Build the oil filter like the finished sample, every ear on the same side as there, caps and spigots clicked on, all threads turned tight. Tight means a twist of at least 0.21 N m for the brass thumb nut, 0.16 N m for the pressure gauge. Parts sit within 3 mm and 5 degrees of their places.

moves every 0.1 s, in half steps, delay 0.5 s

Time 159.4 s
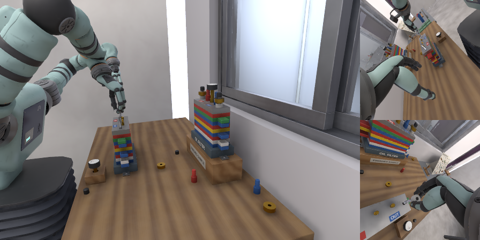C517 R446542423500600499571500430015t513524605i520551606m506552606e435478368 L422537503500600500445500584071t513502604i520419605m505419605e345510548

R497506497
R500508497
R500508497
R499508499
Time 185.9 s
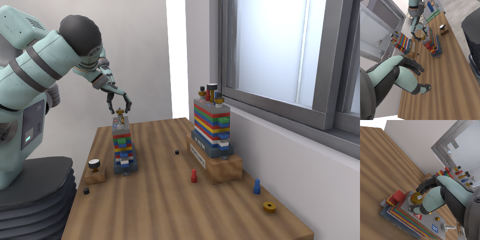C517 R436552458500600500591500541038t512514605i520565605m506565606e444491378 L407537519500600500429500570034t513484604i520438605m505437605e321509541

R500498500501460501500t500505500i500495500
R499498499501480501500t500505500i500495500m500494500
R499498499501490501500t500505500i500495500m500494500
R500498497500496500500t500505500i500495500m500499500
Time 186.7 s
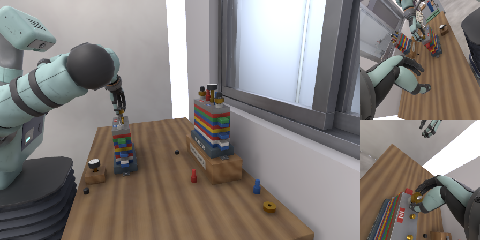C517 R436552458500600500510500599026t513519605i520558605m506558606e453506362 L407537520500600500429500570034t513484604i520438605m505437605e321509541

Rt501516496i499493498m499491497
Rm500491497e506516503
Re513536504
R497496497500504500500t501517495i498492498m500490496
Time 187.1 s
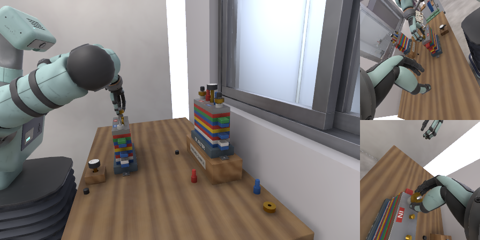C517 R436552458500600500509500600024t513520604i520557605m506557605e453506362 L407537520500600500429500570034t513484604i520438605m505437605e321509541

R497496497500516500500
R497498497500528500500t501518495
R499498496500542500500
R499498496500560500500
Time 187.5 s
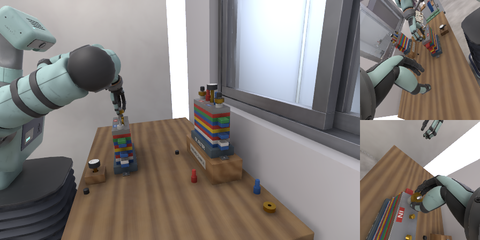C517 R436552458500600500508500600022t513521604i520556605m505557605e455509363 L407537519500600500429500570034t513484604i520438605m505437605e321509541

R497498497500586500500
R497498497500604500500
R500498497500610500500
R500498497500612500500
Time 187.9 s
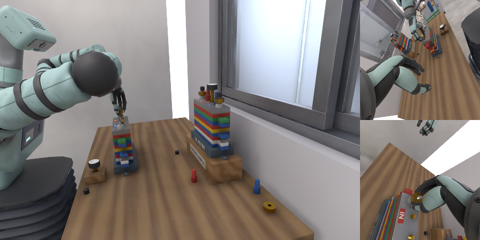C517 R436552458500600500524500597022t513522604i520556605m505557605e454507364 L407537520500600500429500570034t513484604i520438605m505437605e321509541

R497496497499612499500
R497496497499612499500
R499498496499612499500e458494582
R499498496499610499500
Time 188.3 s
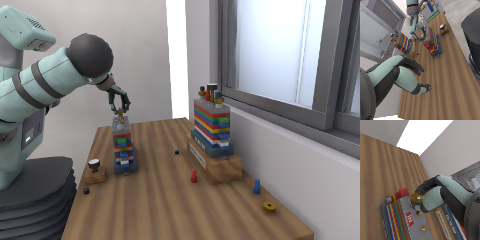C517 R436552458499600500579501561022t512522604i520556605m505557605e447495377 L407537520500600500429500570034t513484604i520438605m505437605e321509541

R497498497500610500500
R497496497501610499500
R497496497501610499500e487532549
R497498497500602500500
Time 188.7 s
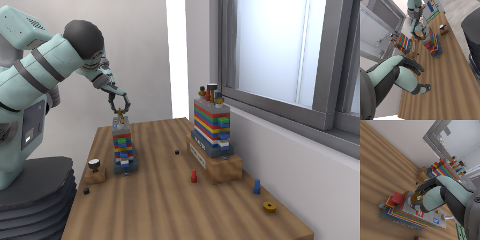C517 R437552458499600500598501481022t512522604i520556605m505557605e437490395 L407537520500600500429500570034t513484604i520438605m505437605e322509541

R497498497500580500500
R497496497500550500500t501511497i499494498m500493498e507524513
Rt500502500i500499500m500499500
R497498497500496500500t500499500i500501500m500501500
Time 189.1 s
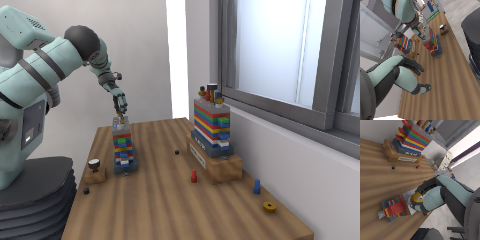C517 R437552458500600500551500414022t512522604i520556605m505557605e432493407 L407537519500600500429500570034t513484604i520438605m505437605e322509541

R497498497500480500500t500499500i500501500m500501500e489486500
R497498497500462500500t500498500i500502500m500502500
R499496499501430499500t500498500i500502500m500502500e486468489
R499496499501406501500t500494500i500506500m500506500
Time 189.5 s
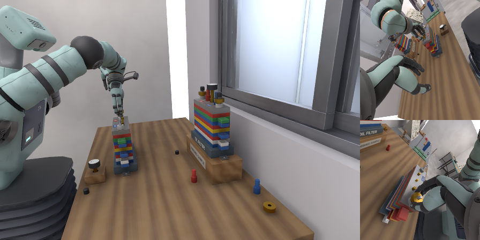C517 R437552458500600500502500400022t512522604i520557605m505557606e433498410 L407537519500600500429500570034t513484604i520438605m505437605e321508541

R499496496500398500500
R499498496500398500500
R499498496500398500500e527490451
R499496499500398500500
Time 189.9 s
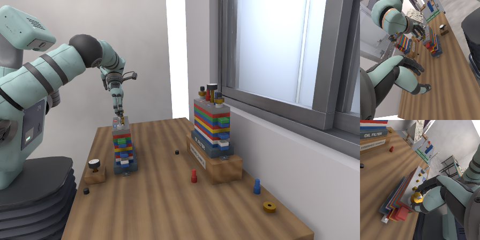C517 R436552458500600500524500403027t512519604i520559605m505559606e431493408 L407537520500600500429500570034t513484604i520438605m505437605e321509541

R499496499500400500500t501500500
R497496497500400500500e545518429
R499498496501398501500
R500498497501400501500
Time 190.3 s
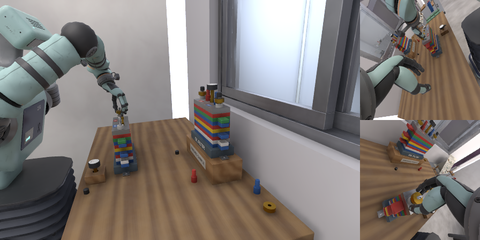C517 R436552458500600500585500447037t512514604i520565605m505565606e434488399 L407537519500600500429500570034t513484604i520438605m505437605e322508541

R500498497500400500500
R499498499500398500500
R499496499501398501500
R500496497501410501500t500505500i500495500m500494499
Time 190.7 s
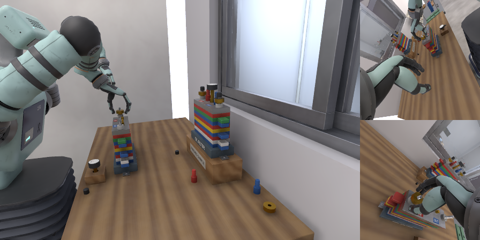C517 R436552458500600499597500523038t513514604i520565605m505565606e443490383 L407537520500600500429500570034t513484604i520438605m505437605e322509541

R503498497501440501500
R501498499500468503500t500505500i500495500m500494500
R499496499500484503500t500504500i500494500m500495500
R497498497500490500500t500504500i500494500m500495500
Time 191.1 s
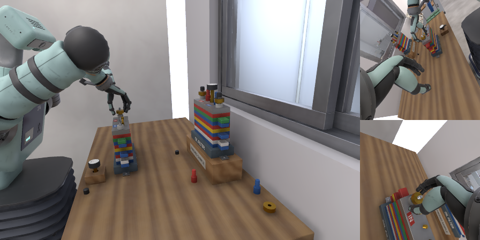C517 R436552458501600499553500585038t513514604i520565605m505565606e451501367 L407537519500600500429500570034t513484604i520438605m505437605e321509541

Rt500499500i500494500m500497500
Rt500502499i500498499m500499499
Rt501510497i499496498m500496498
Rt501518495i499493497m500492497
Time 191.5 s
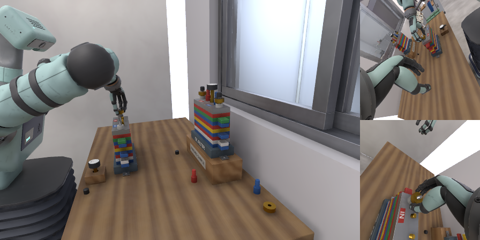C517 R437552458500600500515500599027t513519605i520559605m505559605e453506363 L407537519500600500429500570034t513484604i520438605m505437605e321509541

Ri499492498
Rt501515496
Re506516503
Rt502515496e510530507
R499496499500502500500t502516496i498492498e510530507
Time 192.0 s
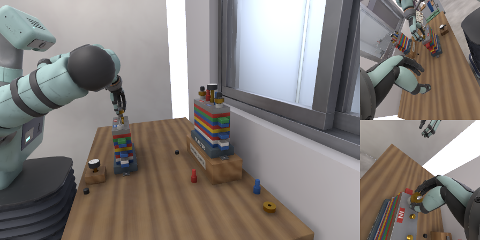C517 R437552457500600500512500599022t513521604i520556605m505556605e453506363 L407537519500600500429500570034t513484604i520438605m505437605e321509541

R497496497500514500500t502517495i498491497m499492497e503508506
R497498497500526500500t502518495
R497498497500540500500
R497496497500556500500m500492497
R499498499500580500500
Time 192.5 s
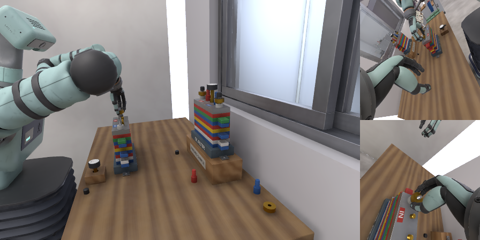C517 R437552458500600500513500599022t513521604i520556605m506556605e455510363 L407537520500600500429500570034t513484604i520438605m505437605e321508541

R499498499500600500500
R497496497500610500500
R499496499500612500500
R499498499499612499500
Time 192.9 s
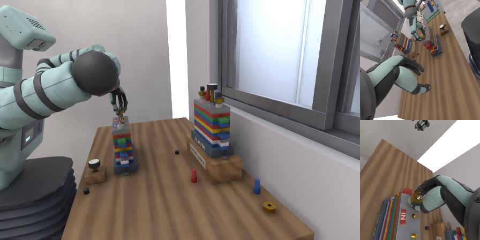C517 R436552458500600500536500593021t512521604i520556605m505556605e453506366 L407537520500600500429500570034t513484604i520438605m505437605e321508541

R499498496499612499500
R499496496501612499500
R499496499501612499500e463506574
R499498499500610500500
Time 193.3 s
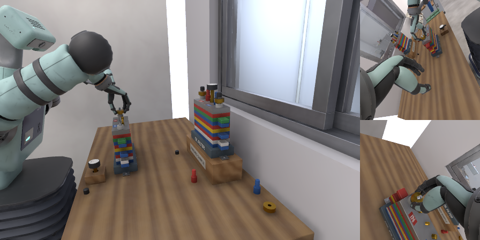C517 R436552458499600500590501544021t512522604i520556605m505556605e445494382 L407537520500600500429500570034t513484604i520438605m505437605e321508541

R499496496500610500500
R497496497500612500500e483526548
R497498497500606500500
R499496496500584500500
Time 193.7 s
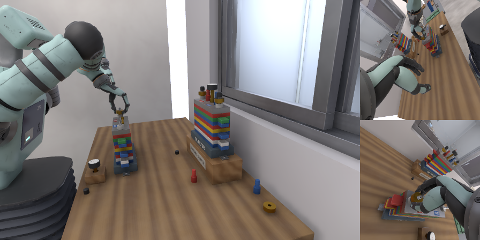C517 R437552458500600501592500461021t512521604i520556605m505556605e436491399 L407537520500600500429500570034t513484604i520438605m505437605e322509541

R497496497500558500500t502512497i499493499m500494498
Rt501504499i500498499m500498499
R499496496500498500500t500499500i500501500m500501500
R499498499500482500500t500499500m500501500
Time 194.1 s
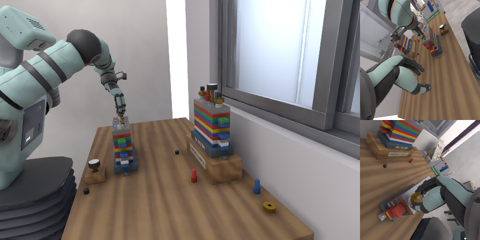C517 R436552458500600500532500405021t512522604i520556605m505556605e432495409 L407537520500600500429500570034t513484604i520438605m505437605e322509541

R499498499500468500500t500499500i500502500m500502500e486484503
R499496496500438500500t500498500i500502500m500502500
R500496497501410501500t500494500i500506500m500506500
R499498499500400500500m500506500
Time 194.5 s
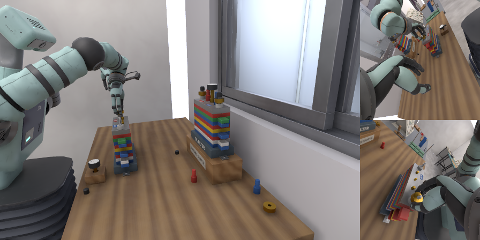C517 R436552458500600500498500400023t512521604i520557605m505557605e433497410 L407537519500600500429500570034t513484604i520438605m505437605e321509541

R497498497501398499500
R497496497500398500500
R497496497500398500500
R499496496500400500500
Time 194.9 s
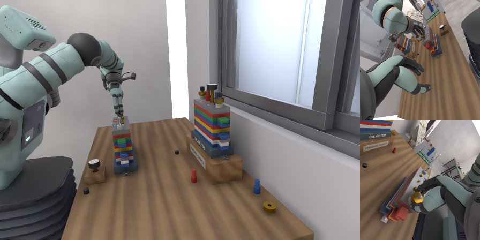C517 R436552458500600500534500406028t512519604i520559605m505559605e431492407 L407537520500600500429500570034t513484604i520438605m505437605e322509541

R500498497500400500500e545514429
R499498499500398500500
R499496499501400501500
R499496496501400501500
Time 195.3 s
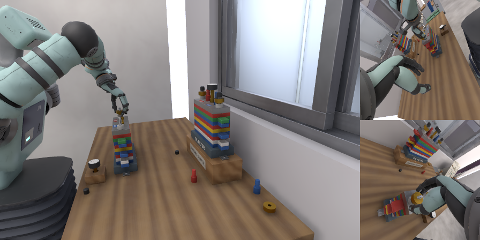C517 R436552458500600500590500457037t512514604i520564605m505565605e435487397 L407537519500600500429500570034t513484604i520438605m505437605e322509541

R499498496500400500500
R500498497500400500500
R501498499500406503500t500503500i500497500m500497500
R501496499501432501500t500505500i500495500m500495500
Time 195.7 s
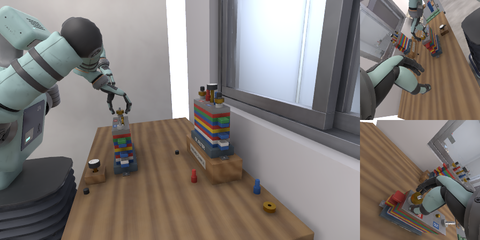C517 R436552458500600499594500533038t512514604i520564605m505565605e444491380 L407537519500600500429500570034t513484604i520438605m505437605e322509541

R500496500501462501500i500495500
R499498499500480503500t500504500i500495500m500495500
R499498499500490503500t500504500i500495500m500495500
Rt500499500i500495500m500495500
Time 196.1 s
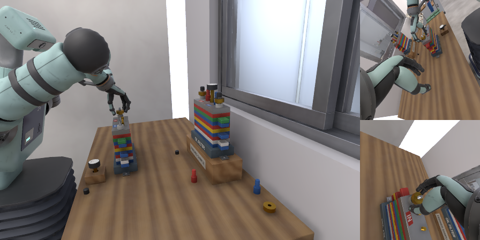C517 R436552457501600499545500589038t512514604i520564605m505565605e452502365 L407537519500600500429500570034t513484604i520438605m505437605e321509541

R500498497500500500500i500495500m500495500
Rt500502500i500499500m500499500
Rt501510498i499496498m500496498
Rt501517496i499493498m500493497e501510501
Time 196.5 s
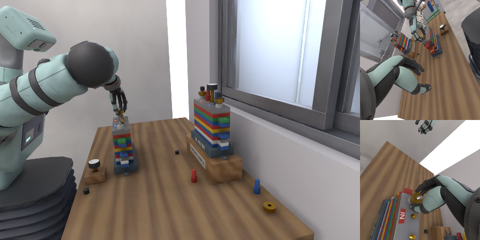C517 R436552458500600500518500598027t512519604i520558605m505559605e453505363 L407537520500600500429500570034t513484604i520438605m505437605e321509541

Rt502519495i499491497m500491496e507520504
Rt501518495e510530507
R499496499500506500500t501515496m500492497e511532506
R497496497500516500500t500512497i498493498m500493498e504512507
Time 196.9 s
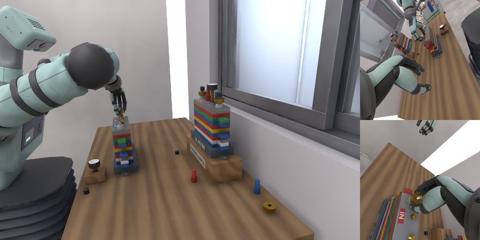C517 R436552458500600500517500599024t513518604i520555606m505556606e453505363 L407537520500600500429500570034t513484604i520438605m505437605e321509541

R497498497500528500500
R500498497501542499500
R499496496500562500500
R499498496500586500500
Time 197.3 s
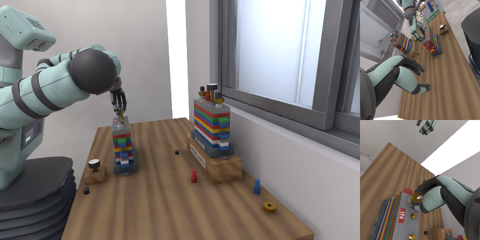C517 R436552458500600500518500598021t513521604i521555605m505556605e455510364 L407537520500600500429500570034t513484604i520438605m505437605e321508541

R500498497500602500500t502514497i499492498m499492497
R497496497500606500500t502516496m499491497
R499496496500608500500t502518495i499491497m499490496
R499498496499608499500t502516496i499491498m500491497
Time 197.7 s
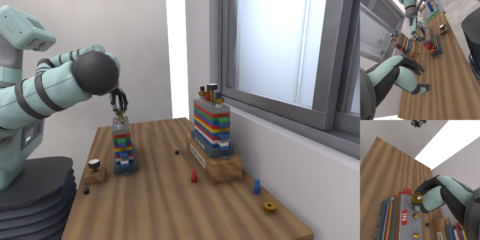C517 R436552458500600500543500590022t512521604i520555605m506556605e453506368 L407537520500600500429500570034t513484604i520438605m505437605e321509541

R499498496499608499500t501518495i498491497m500490496e456484583
R499496496500606500500
R499498496500606500500
R497498497500606500500
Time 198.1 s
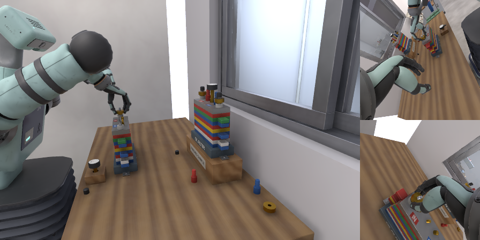C517 R436552458499600500593501536021t512521604i520555605m505556605e445494384 L407537520500600500429500570034t513484604i520438605m505437605e322509541

R496498496500606500500
R496496496500606500500
R497496497500596500500
R497498497500574500500
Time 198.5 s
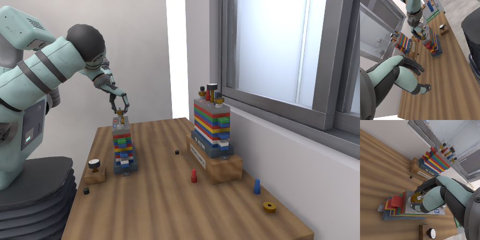C517 R437552458499600500590501456021t512521604i520554605m505556605e436491400 L407537520500600500429500570034t513484604i520438605m505437605e322509541

R497498497500546500500t501510498i499495499m500494498e510526507
Rt500501500i500499500m500499500
R497496497500494500500t500499500i500501500m500501500e494496503
R496496499500480500500t500499500i500501500m500501500e486484503
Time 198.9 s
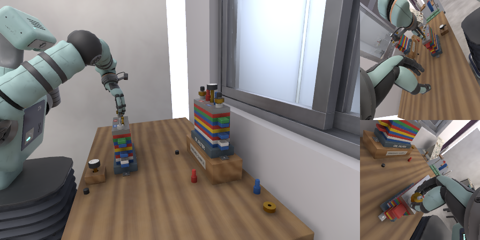C517 R437552458500600500530500405021t512521604i520555605m505556605e432495409 L407537520500600500429500570034t513484604i520438605m505437605e322509541

R497498497500458500500t500498500i500502500m500502500e486478497
R497498497500426500500t500498500i500502500m500502500
R499498496501406499500t500494500i500507500m500507500
R500496497501398499500t500495500i499508500
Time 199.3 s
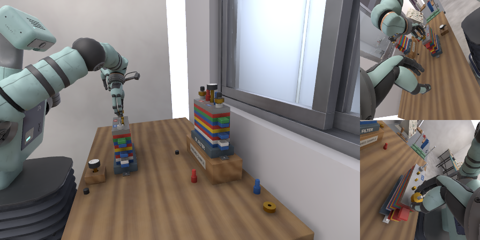C517 R437552458500600500502500400023t512520605i520555605m505557606e433497410 L407537519500600500429500570034t513484604i520438605m505437605e321509541

R499496499500398500500t500497500i499505500
R497496497499398501500
R499498496500398500500
R499498499500398500500
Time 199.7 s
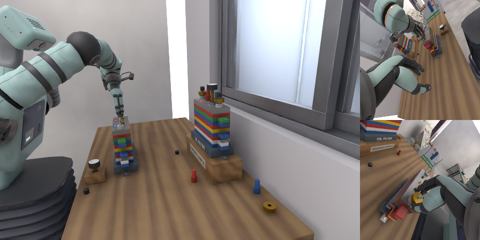C517 R436553458500600500543500410028t512518605i521559606m505560606e431491406 L407537520500600500429500570034t513484604i520438605m505437605e321509541

R499496499500400500500e547518428
R499496496501400501500
R499498496501398501500
R497498497500398500500
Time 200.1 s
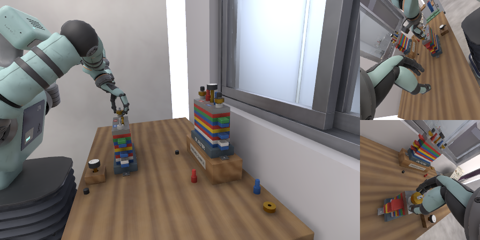C517 R436552458500600500594500467038t512514605i520565606m505565606e436487395 L407537520500600500429500570034t513484604i520438605m505437605e322509541

R499498499500400500500
R501498499500400503500
R501498499500414503500t501507500i500495500m500494500
R501496499501442501500
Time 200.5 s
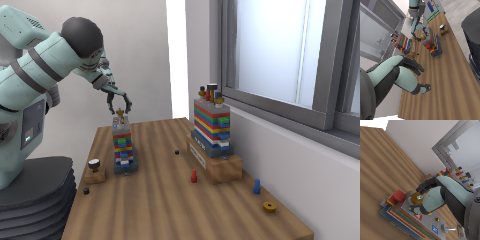C517 R436552458500600500590500543038t512514605i520565606m505565606e446492378 L407537519500600500429500570034t513484604i520438605m505437605e321508541

R500496497501468501500i500494500m500494500
R499498499501484501500t500505500i500494500m500494500
R499498499500492500500t499500500i500494500m500494500
Ri500494500m500494500
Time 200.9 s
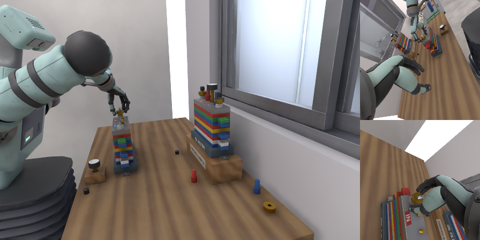C517 R436553457500600499535501593038t512514605i520565606m505565606e452503364 L407537519500600500429500570034t513484604i520438605m505437605e321508541

Rt500504499i500498499m500497498
Rt501512497i500496498m500495497
Rt501519494i499493497m500492496
Rt501521494i499491498m500490497
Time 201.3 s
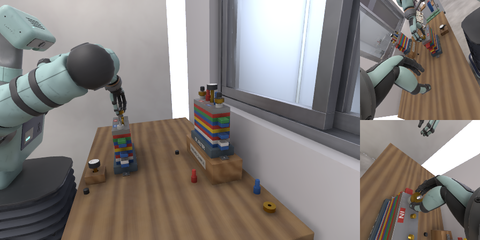C517 R436552458500600500513500599024t513520605i520557606m505557606e453506363 L407537519500600500429500570034t513484604i520438605m505437605e321508541

Rm499490496
Re507520504
Rt501519494e513536504
R500496497500504500500
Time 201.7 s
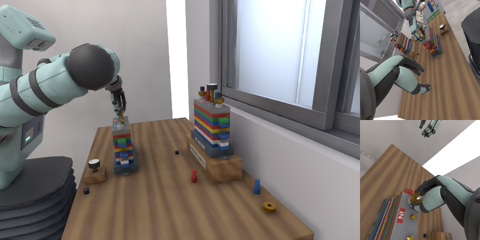C517 R436552458500600500512500599022t513521604i520555605m505556605e453506363 L407537520500600500429500570034t513484604i520438605m505437605e321508541

R500496497500514500500
R499498499500526500500
R499498499500540500500
R499498496500558500500
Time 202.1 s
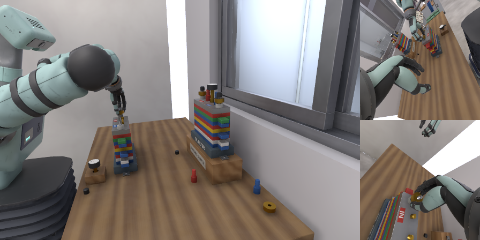C517 R436552458500600500512500599020t513522604i520555605m505556605e455509363 L407537519500600500429500570034t513484604i520438605m505437605e322509541

R499498496500580500500
R499498499500598500500
R499498499500606500500
R499496496500608500500
